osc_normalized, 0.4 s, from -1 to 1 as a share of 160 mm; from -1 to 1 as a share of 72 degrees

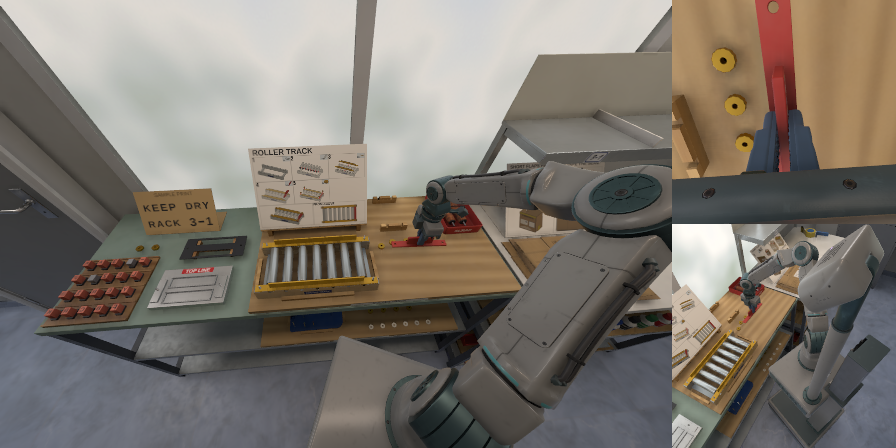R 550 43 113, 0 0 -100, -94 -35 0, 8. Base. Head 18 48. Camera -1 174 734, 64 21 -74, 31 -95 0

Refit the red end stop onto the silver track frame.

[-0.258, 0.408, 0.153, -0.003, 0.003, -0.520, 0.99, 0.000, 0.000, 0.000, 0.000, 0.000]
